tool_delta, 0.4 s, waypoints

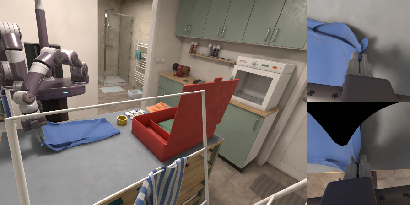R -624 549 812, 13 99 9, -78 16 -60, 8. L -505 550 665, 22 97 -2, -76 16 -63, 5. Base. Camera 1462, 5 38 92, 99 -13 0

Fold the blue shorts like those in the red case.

R499480478493499500497 L505480478493500500499 B500500500
